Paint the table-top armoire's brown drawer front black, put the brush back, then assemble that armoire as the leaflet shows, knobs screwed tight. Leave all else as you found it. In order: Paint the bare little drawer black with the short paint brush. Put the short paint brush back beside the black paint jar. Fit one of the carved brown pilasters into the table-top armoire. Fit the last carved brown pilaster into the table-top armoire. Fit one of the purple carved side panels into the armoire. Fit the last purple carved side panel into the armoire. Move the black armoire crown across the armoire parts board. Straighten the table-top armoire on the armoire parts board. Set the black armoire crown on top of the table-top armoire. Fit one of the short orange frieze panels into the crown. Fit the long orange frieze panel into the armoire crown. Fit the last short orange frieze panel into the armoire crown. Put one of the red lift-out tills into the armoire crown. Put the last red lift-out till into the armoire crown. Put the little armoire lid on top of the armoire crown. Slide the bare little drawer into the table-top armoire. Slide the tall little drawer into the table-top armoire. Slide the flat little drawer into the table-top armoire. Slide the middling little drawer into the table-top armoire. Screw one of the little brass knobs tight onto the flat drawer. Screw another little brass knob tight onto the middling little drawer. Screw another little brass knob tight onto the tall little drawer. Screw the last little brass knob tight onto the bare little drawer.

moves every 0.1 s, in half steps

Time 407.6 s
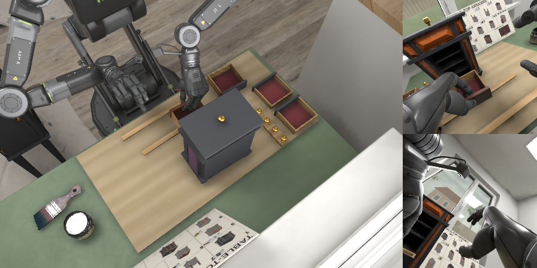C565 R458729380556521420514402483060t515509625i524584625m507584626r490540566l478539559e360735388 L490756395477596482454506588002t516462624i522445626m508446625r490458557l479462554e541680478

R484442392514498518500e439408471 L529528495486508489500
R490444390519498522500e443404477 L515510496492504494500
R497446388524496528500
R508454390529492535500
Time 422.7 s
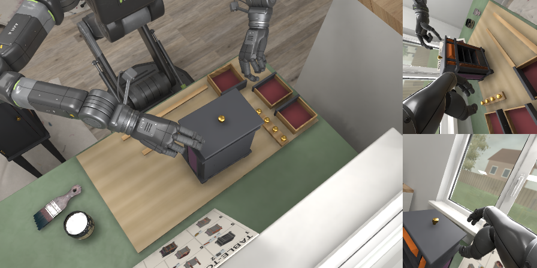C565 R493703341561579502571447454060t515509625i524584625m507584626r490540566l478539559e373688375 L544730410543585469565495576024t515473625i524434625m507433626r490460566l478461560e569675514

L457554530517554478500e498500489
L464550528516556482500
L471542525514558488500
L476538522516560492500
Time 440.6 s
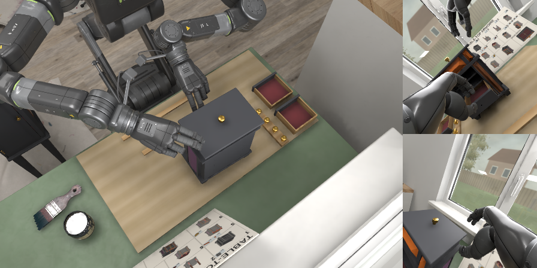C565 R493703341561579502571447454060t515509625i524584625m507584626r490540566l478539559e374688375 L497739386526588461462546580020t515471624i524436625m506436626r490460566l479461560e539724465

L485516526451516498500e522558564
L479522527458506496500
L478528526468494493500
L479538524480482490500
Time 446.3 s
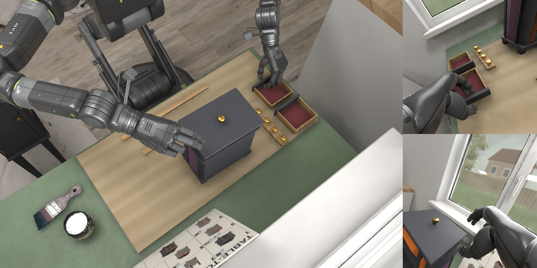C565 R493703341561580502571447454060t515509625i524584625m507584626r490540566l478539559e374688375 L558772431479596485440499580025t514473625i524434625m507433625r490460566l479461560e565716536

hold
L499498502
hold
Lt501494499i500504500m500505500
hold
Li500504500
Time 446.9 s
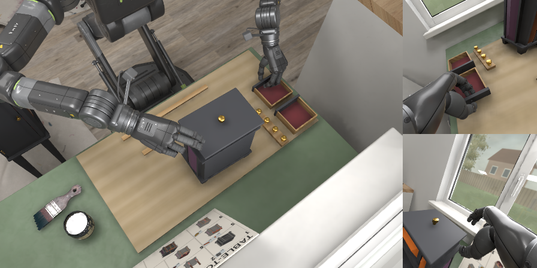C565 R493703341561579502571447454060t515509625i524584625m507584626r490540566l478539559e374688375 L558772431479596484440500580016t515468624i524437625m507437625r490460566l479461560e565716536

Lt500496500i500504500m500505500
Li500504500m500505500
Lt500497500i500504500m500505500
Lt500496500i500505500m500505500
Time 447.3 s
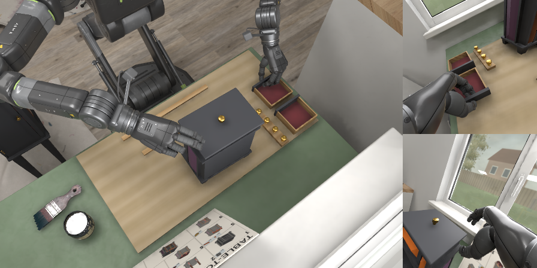C565 R493703341561579502571447454060t515509625i524584625m507584626r490540566l478539559e374688375 L558772431479597484440500580008t515465624i524442625m507442625r490460566l479461560e565716536

Lt500496500i500505500m499500500
Li500505500m500499500
Lt500495498i499502499m500504498
Lt501484494i498508497m500510496r500500498l500500498
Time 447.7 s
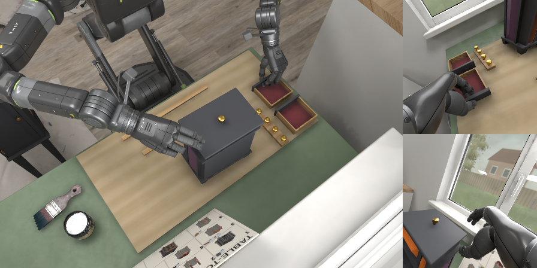C565 R493703341561579502571447454060t515509625i524584625m507584626r490540566l478539559e374688375 L558772431479597484440500580005t515464624i524444626m507444625r490460566l479461560e565716537

Lt503474488i497513494m499514493r500500497l501500497
Lt504471486i497514493m498514493
Lt504471486i497514493m498514493r500500497l501499497
Li497514494r500500497
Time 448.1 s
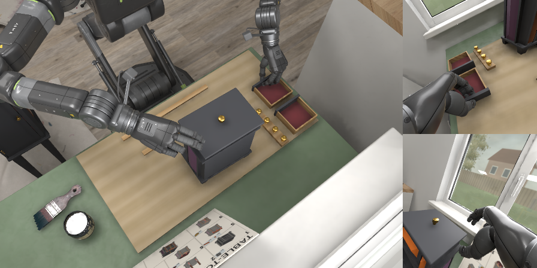C565 R493703341561579502571447454060t515509625i524584625m507584626r490540566l478539559e374688375 L558772431479597484440500580002t514462624i524445625m504445625r490460562l479461556e565716537

Ll501500498
Lr500500497l500500498
hold
Lr500499497l500500498
hold
Ll500499498
Lr499499499l501502501
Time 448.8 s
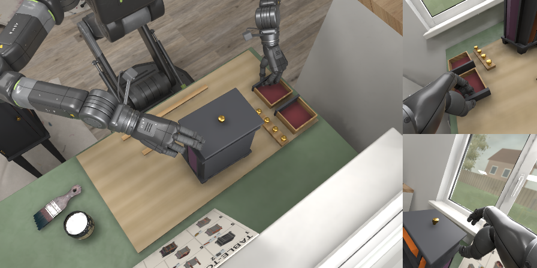C565 R493703341561579502571447454060t515509625i524584625m507584626r490540566l478539559e374688375 L558772431479597484440500580002t515462624i524445625m505445625r490459557l479462553e565716537

hold
hold
Ll501500501
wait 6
L499482502
L499466502
L499462502
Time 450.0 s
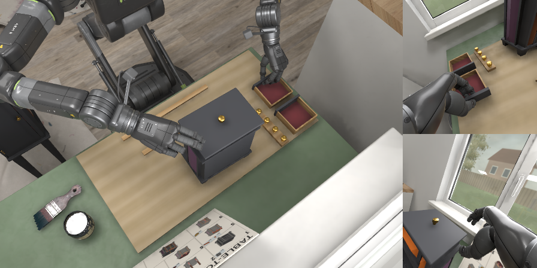C565 R493703341561580502571447454060t515509625i524584625m507584626r490540566l478539559e374688375 L559769431479597484440500580002t515462623i524445625m505445625r490459557l479462554e565715537

L499468502
L499480502
hold
hold
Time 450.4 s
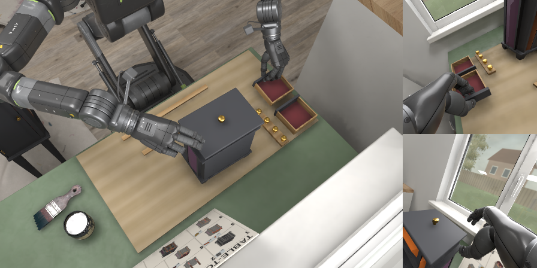C565 R493703341561579502571447454060t515509625i524584625m507584626r490540566l478539559e374688375 L558765431479597485440500580002t515461623i524445625m505445625r490459557l479462554e565714537

hold
hold
L497478500
L491458498500502500500e506482495
L469446491505506496500e510482477
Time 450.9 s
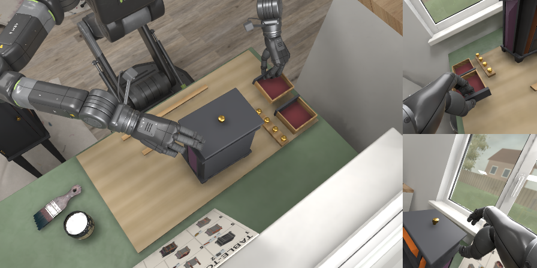C565 R493703341561580502571447454060t515509625i524584625m507584626r490540566l478539559e374688375 L557759431479597485440499580002t515461623i524445625m505445625r490459557l479462554e566712537

L443446482511510496500
L424452475511512496500
L415460470509510494500
L411466468506510495500
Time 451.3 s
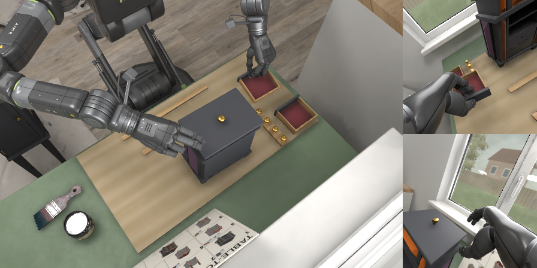C565 R493703340561580502571447453060t515509625i524584625m507584626r490540566l478539559e374688375 L541750425482598494446496584002t515461623i524445625m505445625r490459557l479462554e567712525

L410472467504508495500
L411476468501506496500
L410476467499506494500e488504410
L409478464496506495500e482502408
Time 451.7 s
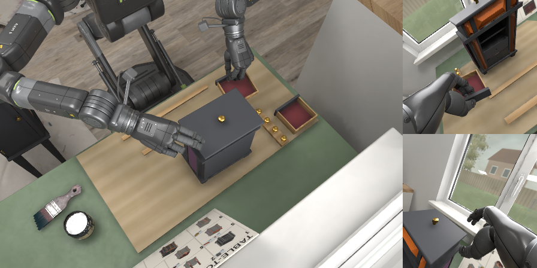C565 R493703341561579502571447454060t515509625i524584625m507584626r490540566l478539559e373688375 L523746418485599495451497587002t515461623i524445625m505445625r490459557l479462554e566715506

L411478462494506495500e475506408
L413478462489504494500e469508411
L415474460485502493500e465504411
L417470460480500493500e460504417
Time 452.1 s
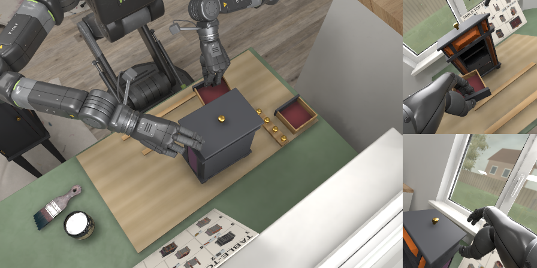C565 R493703340561579502571447453060t515509625i524584625m507584626r490540566l478539559e373688375 L505741409489599487453506588002t515461623i524445625m505445625r490459557l479462554e560716487

L421468458473500492500e457506425
L431468455466498492500e458506436
L447470454465496493500
L473476459472496497500
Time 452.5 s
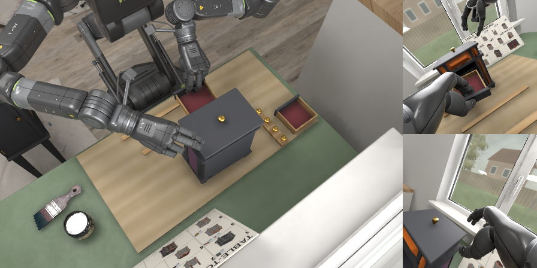C565 R493703340561579502571447453060t515509625i524584625m507584626r490540566l478539559e373688376 L492735399495594465452528583002t515461623i524445625m505445625r490459557l479462554e551717474

L493486467484498498500
L503494482491500498500
L502496497496500499500
hold
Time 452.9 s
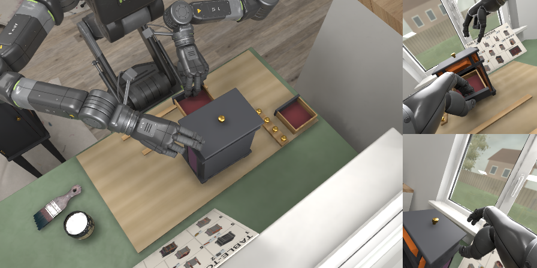C565 R493703340561579502571447454060t515509625i524584625m507584626r490540566l478539559e374688375 L492734395496592460452533581002t515461623i524445625m505445625r490459557l479462554e549717472

L500498503
hold
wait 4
L502498504
hold
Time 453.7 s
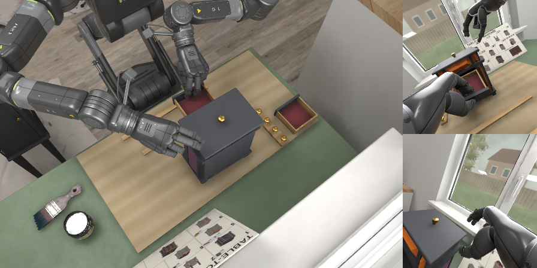C565 R493703340561579502571447453060t515509625i524584625m507584626r490540566l478539559e373688375 L492734395496592460451533581002t515461623i524445625m505445625r490459557l479462554e549717472

L502498504
hold
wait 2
L508500496498500503500
L516500489496502505500
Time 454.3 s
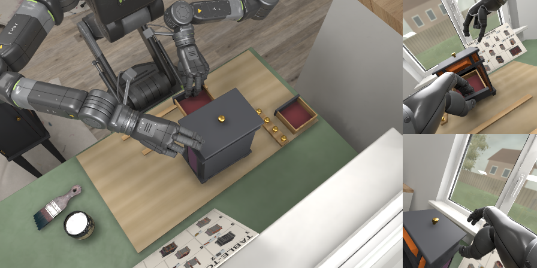C565 R493703340561579502571447454060t515509625i524584625m507584626r490540566l478539559e373688375 L492734394495591460451533581002t515461623i524445625m505445625r490459557l479462554e550718473

L517500485
L514498485
L510492493505500504500
L508486499511500508500
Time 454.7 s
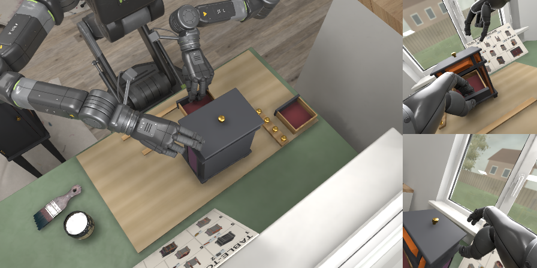C565 R493703340561579502571447454060t515509625i524584625m507584626r490540566l478539559e374688376 L495734391493592461451531582002t515461623i524445625m505445625r490459557l479462554e551718474

L509486502514500508500e505478494
L507488500512500507500
L507488498511500506500
L505488496508500506500
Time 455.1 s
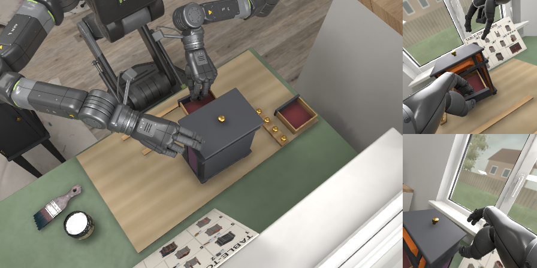C565 R493703340561579502571447454060t515509625i524584625m507584626r490540566l478539559e374688375 L496732391488594469450521584002t515461623i524445625m505445625r490459557l479462554e551714473

L508490493506500505500
L506492492506498505500
L505490486505494504500
L505490481504492501500
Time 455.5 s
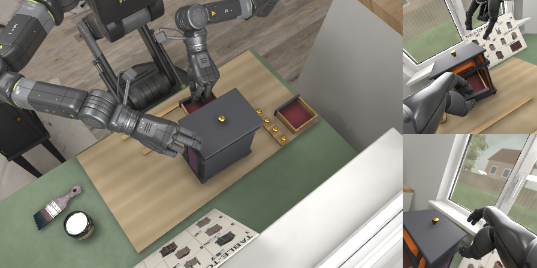C565 R493703340561579502571447454060t515509625i524584625m507584626r490540566l478539559e373688375 L497731389485595474448515584002t515461623i525445625m505445625r490459557l479462554e551713471

L507494478504492501500
L509496479502494501500
L506496489
hold
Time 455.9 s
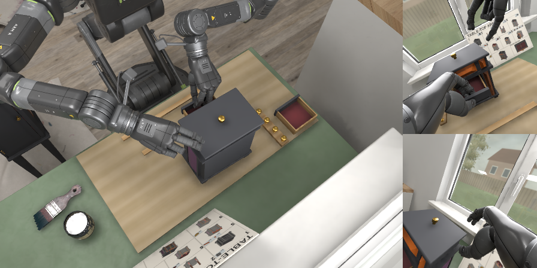C565 R493703340561579502571447453060t515509625i524584625m507584626r490540566l478539559e373688375 L499730384485596475444513582002t515461623i525445625m505445625r490459557l479462554e548712468

hold
L500498503
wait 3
Lt502485494i498508497m500507496l500500501
Lt500499500i500501500m500501500l500500501
Lt500501500i500499500m500499500l501500500
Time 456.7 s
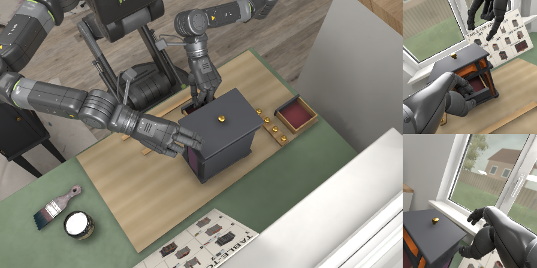C565 R493703340561579502571447453060t515509625i524584625m507584626r490540566l478539559e373688375 L499730384485596475444513582004t515463624i525444626m505444626r490459557l479462554e548712468

Lt500501500i500498500m500498500l501500500
Lt500501499i500498499m500498499
Lt500502500i500497500m500497500
Lt500507500i500493500m500494500r500500502l500500502
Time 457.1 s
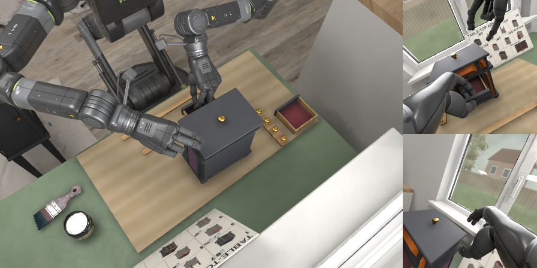C565 R493703340561579502571447453060t515509625i524584625m507584626r490540566l478539559e373688375 L499730384485596475444513582009t515465624i525441625m505441625r490459557l479462554e548712468

Li499494500m501494500
Lr500501506l500499504
Lm501498500r500500504
Lr500500502l500499503
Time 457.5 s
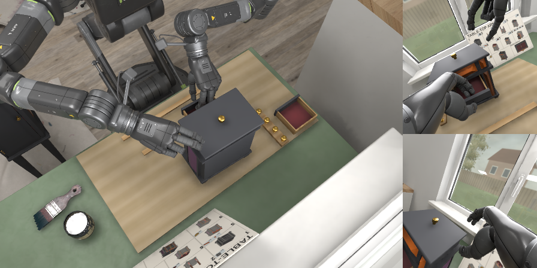C565 R493703340561579502571447453060t515509625i524584625m507584626r490540566l478539559e373688375 L499730384485596475444513582020t515471624i524436625m506436625r490459563l479461558e548712468

Lt500500501m501500500r500500502
Lr500500502
hold
L500484503r500500502
L499460504
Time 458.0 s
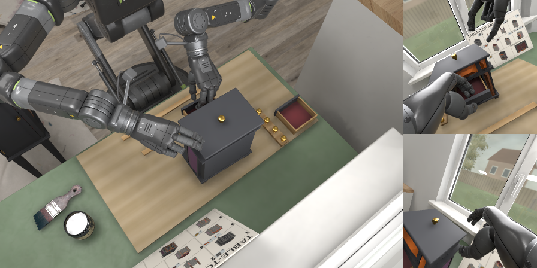C565 R493703340561579502571447454060t515509625i524584625m507584626r490540566l478539559e373688375 L499728384485596475444513582020t515471625i524436625m507436625r490459565l478461559e548711468

L497452508
L494462511494500498500r500501501
L494480511485502493500
L495494514471504488500e514508521
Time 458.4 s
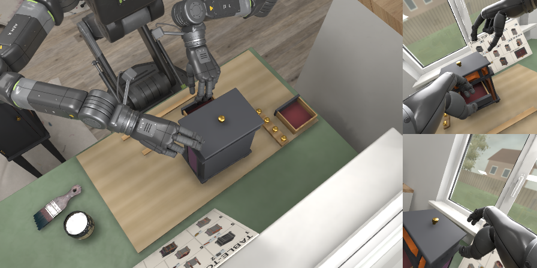C565 R493703340561579502571447454060t515509625i524584625m507584626r490540566l478539559e373688375 L498722385488594468446521581020t515471625i524436625m507436625r490460566l478461559e549708467

L492504517459504481500
L491510518450504477500
L488512519448502473500
L485512519447500470500
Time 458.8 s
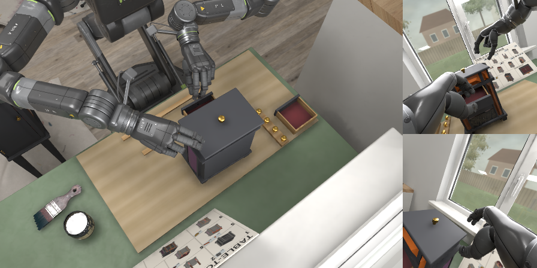C565 R493703341561579502571447454060t515509625i524584625m507584626r490540566l478539559e373688375 L496723388503578437454557568020t515471625i524436625m507436625r490460566l478461559e551715473

L484512518449496468500e488542509
L482512517450490467500e480538497
L482512514454484465500
L482512514461476463500
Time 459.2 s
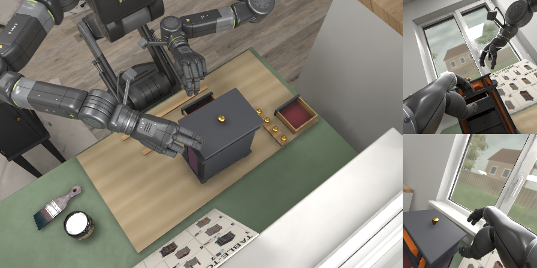C565 R493703340561579502571447453060t515509625i524584625m507584626r490540566l478539559e373688376 L494725390525549416468586540020t515471625i524436625m507436625r490460566l478461559e547724474

L483518515468466463500e440554470
L487526518474458465500e426576482
L492538517480454470500e418590498
L499546512487454475500e419586511
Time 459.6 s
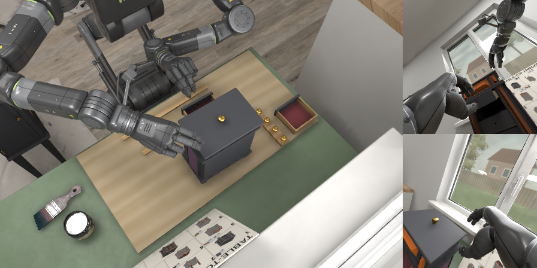C565 R493703340561579502571447453060t515509625i524584625m507584626r490540566l478539559e374688375 L493731393558525422481597517020t515471625i524436625m507436625r490460566l478461559e533738470

L506544505493460480500e429570514
L511534498497470488500e446550512
L517522488499482494500e463534512
L521510476500492497500e477520510
